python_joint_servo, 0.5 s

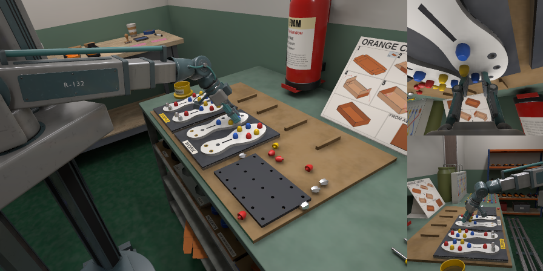R joints -65 78 59 58 -23 -56 50, 391 559 55, 46 21 -86, -42 91 0, 27. Torso joints 706. Base. Camera 740 -208 525, -46 70 -54, 87 47 -12
arm.servo_j([-1.137, 1.354, 0.059, 0.058, -0.407, -0.978, 0.874])
arm.gripper.move(0.027)
torso.move(0.706)
base.move(0.000, 0.000, 0.000)

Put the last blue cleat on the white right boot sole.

arm.servo_j([-1.088, 1.412, 0.074, 0.072, -0.219, -1.156, 0.724])
arm.gripper.move(0.026)
